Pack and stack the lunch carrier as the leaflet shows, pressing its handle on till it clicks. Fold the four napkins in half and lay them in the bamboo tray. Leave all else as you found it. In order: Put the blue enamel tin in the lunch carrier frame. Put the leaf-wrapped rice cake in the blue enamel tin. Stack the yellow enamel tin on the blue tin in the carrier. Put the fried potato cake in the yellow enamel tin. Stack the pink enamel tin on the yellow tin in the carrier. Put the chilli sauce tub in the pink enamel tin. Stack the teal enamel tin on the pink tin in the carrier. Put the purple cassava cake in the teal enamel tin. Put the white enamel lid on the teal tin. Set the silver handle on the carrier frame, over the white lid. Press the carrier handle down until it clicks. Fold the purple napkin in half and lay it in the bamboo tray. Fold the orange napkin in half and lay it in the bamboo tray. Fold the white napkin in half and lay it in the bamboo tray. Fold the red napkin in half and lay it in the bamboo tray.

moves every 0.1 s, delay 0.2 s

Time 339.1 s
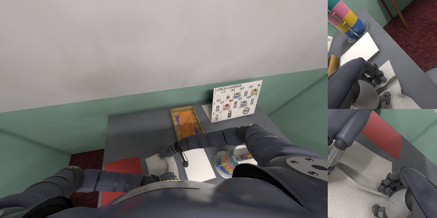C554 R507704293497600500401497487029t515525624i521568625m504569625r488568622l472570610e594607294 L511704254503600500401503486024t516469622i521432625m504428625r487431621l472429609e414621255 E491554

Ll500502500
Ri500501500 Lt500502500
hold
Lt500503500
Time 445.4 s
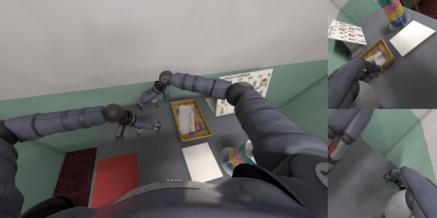C554 R481634348498600499402498482080t515499624i521594626m504594625r487595622l473592608e575578322 L483634308502600500402502481080t515501624i521406625m504405625r487405622l472404607e385574278 E491554

R500481499e500481500 L500481500e500481500
R500481500e500481500 L500481500e501481500
R500485500e499483499 L500485500e501483500
R500492500e499489499 L500492500e501489500
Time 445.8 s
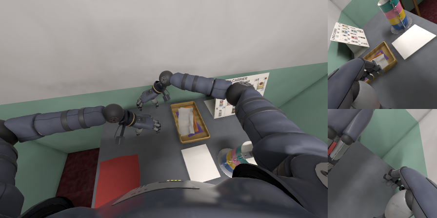C554 R481634348498600499402498482080t515499624i521594626m504594625r487595622l473592608e575578322 L483634308502600500402502481080t515501624i521406625m504405625r487405622l472404607e385574278 E491554

hold
hold
hold
hold
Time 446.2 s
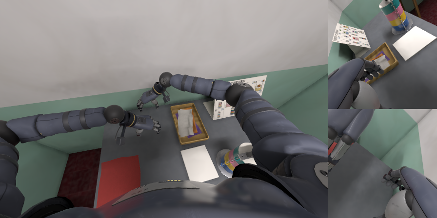C554 R481636348498600499402498482080t515499624i521594626m504594625r487595622l473592608e575578322 L483636308502600500402502481080t515501624i521406625m504405625r487405622l472404607e385574278 E491554

hold
B500500506
B500500520
B500500538
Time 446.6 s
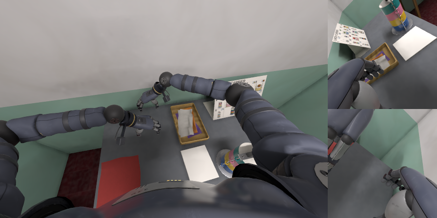C554 R481636348498600499402498482080t515499624i521594626m504594625r487595622l473592608e575577322 L483636308502600500402502481080t515501624i521406625m504405625r487405622l472404607e385574278 E491554

R497500499 B500500553
L497500499 B500500560
B500500559
B500500549
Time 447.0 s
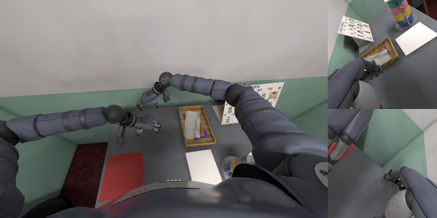C555 R480636348498600499402498482080t515499624i521594626m504594625r487595622l473592608e577577320 L483636308502600500402502481080t515501624i521406625m504405625r487405622l472404607e386574281 E491554

R502499500 B500500534
B500500516
R504500501 L503500501
R503500501
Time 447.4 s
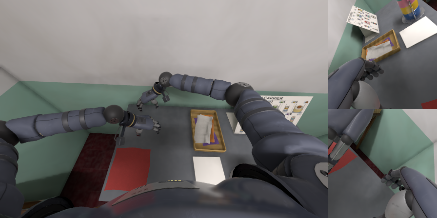C554 R481636348499600499402499482080t515499624i521594626m504594625r487595622l473592608e575577322 L483636308502600500402502481080t515501624i521406625m504405625r487405622l472404607e385574278 E491554

hold
L500499499
hold
hold
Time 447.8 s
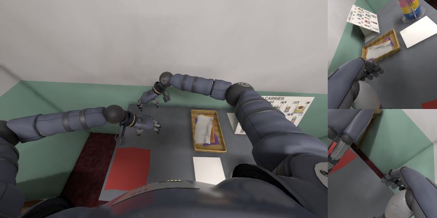C554 R481636348498600499402498482080t515499624i521594626m504594625r487595622l473592608e575577322 L483636308502600500402502481080t515501624i521406625m504405625r487405622l472404607e385574278 E491554

L500500500
hold
hold
R498502497 L498502497
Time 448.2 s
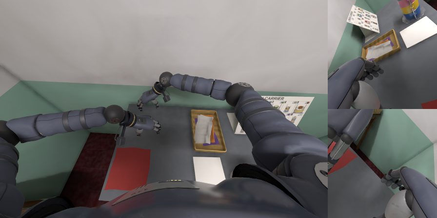C554 R481636348498600499402498482080t515499624i521594626m504594625r487595622l473592608e575577322 L483636308502600500402502481080t515501624i521406625m504405625r487405622l472404607e385574278 E491554

R496505494500501500500 L496505494500501500500
R492510489500502500500 L493509489500502500500
R488515484500503500500 L489514484500503500500m500501500
R485520478500503500500 L485519478500503500500
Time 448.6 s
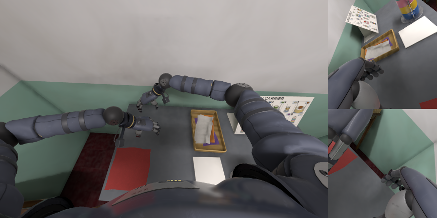C554 R480638347498600499402498483080t515499624i521594626m504594625r487595622l473592608e575578322 L482638306502600500402502482080t515501624i521406625m504405625r487405622l472404607e385574277 E491554

R482524475500504500500t500501500i500499500 L482523473500504500500r501501500
R479526472501505500500 L480525471500505500500
R479527471501505500500 L480526470500505500500
R480527471500505501500 L480526470500505500500
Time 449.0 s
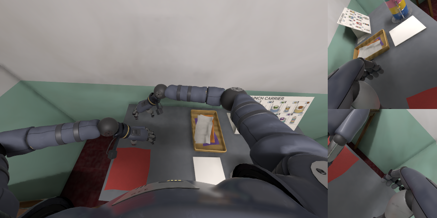C554 R473647337499600499401499488079t515500624i521594626m504594625r487595622l473592608e572582321 L475646296502600500401502488079t515501624i521406625m504406625r487405622l472404607e380576270 E491554

R480527472500505501500m500499500r500499500 L480526470500504500500t500499500i500501500l500501500
R482526474500504500500e484515494 L482525472500504500500
R484524476500503500500 L484524474500504500500
R486523479501503500500 L486524477500503500500
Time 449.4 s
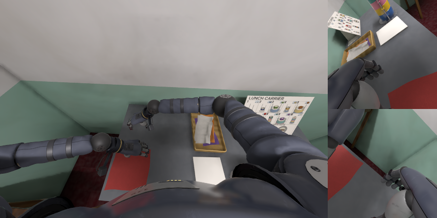C554 R464659325498600500400498496079t515500624i521593626m504594625r487594622l473592608e565590318 L467658283502600500400502494079t515500624i521406625m504406625r488406622l472405607e375577259 E491554

R487523479 L488523478500503500500
R488523479500502501500 L490523479
R488523479500503501500 L490523479499502500500
R487523480500503500500 L490523478499503500500e500503496
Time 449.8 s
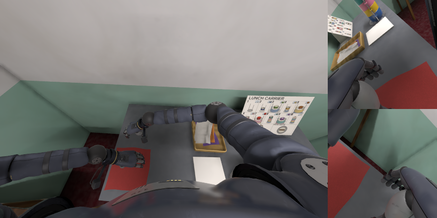C554 R457670314498600500400498500078t515500624i521593626m504593625r487594622l473592608e558599313 L460669272502600500400502499078t515500624i521407625m504406625r488406622l472405607e373579251 E491554

R487523480500502500500 L489524479500503500500e501503497
R488523480500502500500 L489524479500502500500e501504496
R488523479501502500500 L490523479500502500500
R489521481501502500500 L491521480500502500500
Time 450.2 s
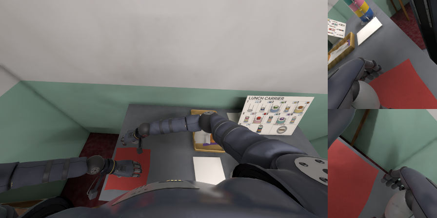C554 R452680306498600500400498503078t515500624i521593626m504593625r487594622l473592608e553605308 L456679264502600500400502503078t515500624i521407625m504406625r488406622l472405607e373580250 E491554

R490518483500502500500 L492518483500502500500
R493512488 L494513488500502500500
R496508493500501501500 L496508493
R498508498
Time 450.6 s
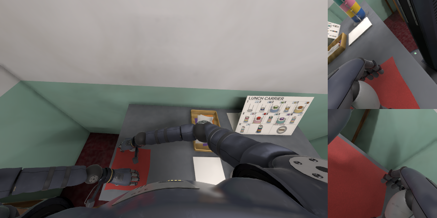C554 R447688298499600500400499506078t515500624i521593626m504593625r487594622l473592608e547612300 L453687256503600500400503506078t515500624i521407625m504406625r488406622l472405607e374583249 E491554

R500508499
R501507500
R500506500
R500505500
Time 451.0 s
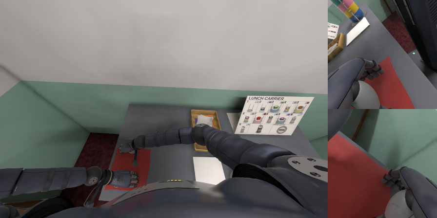C554 R447692297498600500400498507078t515500624i521593626m504593625r487594622l473592608e546614297 L452689255503600500400503507078t515500624i521407625m504406625r488406622l472405607e374583249 E491554

R500504500
R500503500
R501503500t501501500
hold
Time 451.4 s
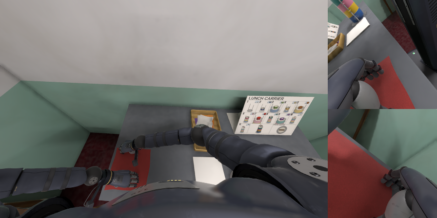C554 R446693297498600500400498507079t514499624i521593626m504593625r487594622l473592608e545614297 L452689255502600500400502507078t515500624i521407625m504406625r488406622l472405607e374583249 E491554

Rt501502501
R501502500500500501500
Rt501502501
R502503500t501504500i500498500m500498500r500498500l500501500 L500500500
R501503500500500501500t501507501i500497500r500494500l500498501
R500503500t501512501i500495501m500497500
R498503500t500502500i500501500m500499500
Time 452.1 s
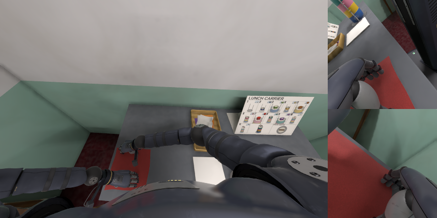C554 R446693298498600500400498507079t515499624i521593626m504593625r487593622l473592608e545614297 L452689255502600500400502507078t515500624i521407625m504406625r488406622l472405607e374583249 E491554

Rt501507501i500499500m500499500r500498500l500498501
R497503500500500502500t501500500m500497500r500500499l500499500
R497503500i500497499m500495500r500498500l500498500
R498503500t501502500i500497499
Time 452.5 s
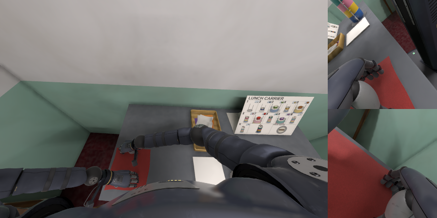C554 R445693298498600500400498507078t514498624i521591626m504591625r487588622l473590609e544614297 L452689255502600500400502507078t515500624i521407625m504406625r488406622l472405607e374583249 E491554

R498502500i500496500m500495500r500496500l500497500
R498502500t501508501m500499500r500495500l500496500
R497502500t501515502i500495501m500497500l500496500
R497502500t501523502i500492500m500496500
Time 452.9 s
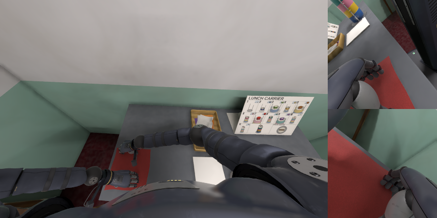C554 R445693298497600500400497507076t514495624i521587625m504586625r488586622l473587609e543614296 L452689255502600500400502507078t515500624i521407625m504406625r488406622l472405607e374583249 E491554

R497502500t501524501i500492499r500499500
R496503500t501523500m500497499r500498500l500499500e500506494
R496503501t502522499i500496499m500497499r500497500l500497500e500507492
R497503500t502521499i500496500m500496499r500496500l500496500
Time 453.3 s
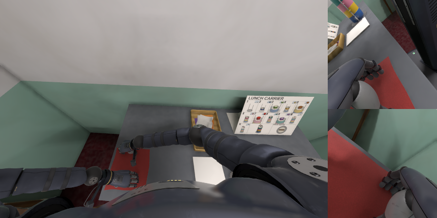C554 R444693298498600500400498507065t514500625i521578625m504582625r488582622l473583609e542614296 L452689255502600500400502507078t515500624i521407625m504406625r488406622l472405607e373583249 E491554

Rt502520499i500495500m500494500r500494500l500495500
Rt502520498i500494500m500494500r500494500l500494500
Rt502520498i500494499m500494500r500494500l500494500
Rt501503500i500508501m500505501r500505500l500505500
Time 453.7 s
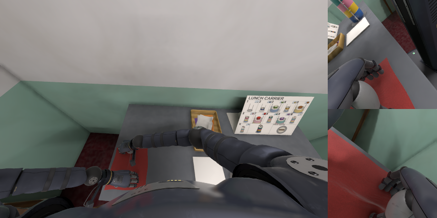C554 R443693298498600500400498507049t514510624i521572625m504576624r488576622l473578609e542615295 L452689255502600500400502507078t515500624i521407625m504406625r488406622l472405607e373583249 E491554

Rm500506501l500506500
Rl500506500
Rt501499500l500502500
Rt501499500 L500501500
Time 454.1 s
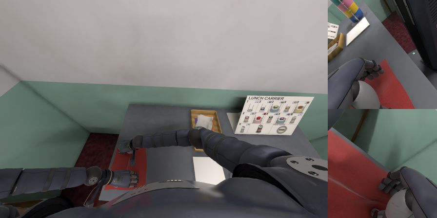C554 R443693298497600500400497507047t515515624i521577625m504578625r488578622l473580609e542615295 L452689255502600500400502507078t515500624i521407625m504406625r488406622l472405607e374583249 E491554

L502503500
L502504500
hold
Rt501500501 L500501500
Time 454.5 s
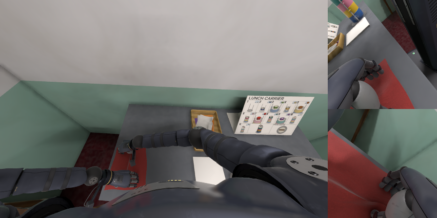C554 R443693298497600500400497507050t514514624i521579626m504579625r488580622l473582609e542615294 L452689255502600500400502507078t515500624i521407625m504406625r488406622l472405607e374584249 E491554

hold
Rt502500501
R500500500500500500500
L500500500
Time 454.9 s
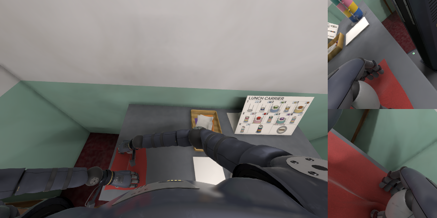C554 R443693298497600500400497507050t514514624i521579626m504579625r488580622l473582609e542615295 L452690255502600500400502507078t515500624i521407625m504406625r488406622l472405607e374584249 E491554

hold
hold
Rt500501500
L500501500
R501502501t500500499 L500507501e502504502
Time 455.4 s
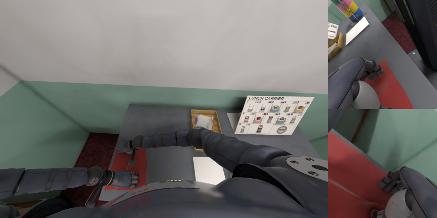C554 R443692297497600500400497506050t516514625i521579626m504579625r488580622l473582609e542615294 L452690255502600500400503506078t515500624i521407625m504406625r488406622l472405607e374584249 E491554

R502504501e501504495 L500513501500500499500t500498500i500502500m500502500r500502500l500501501e505508503
L501510500t500493501e504507500
L502504500t500496500i500502500m500503500l501503501e501504497
Rt499500500 L503503500t500494501m500501500r500506500l501505502e501504498
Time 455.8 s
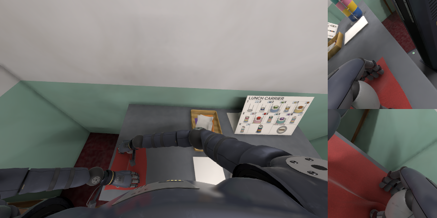C554 R443693298497600500400497507050t516514624i521579626m504579625r488580622l473582609e542616294 L453693255503600500400503506078t515500624i521408625m504407625r488407622l472405607e375586250 E491554

Lt500487500i500505500m500502500e502504500
Rt500499501 L504502499t500479500i500508500m500504500l500503501
L506502499t500477500i500509501m500505500r500502500
Lt500477499i500507500m500506500r500502500l500503500
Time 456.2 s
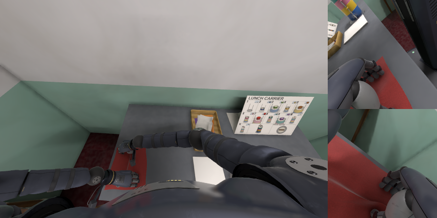C554 R443693298497600500400497507049t515515624i521579626m504579625r488580622l473582609e542616294 L452693255502600500400502506073t516499624i521412625m504409625r488413622l473410609e375587248 E491554

L507503499t501478499i500506500m500505500r500503500l500503500
Rt499499500 L507503499t501479499i499506500m500504500r499504500l500503500
L508503498t501478498i499506499m500504499r499504500l500503500
L508503498500501497500t501478498i499507499m500504499r500504500l500503500
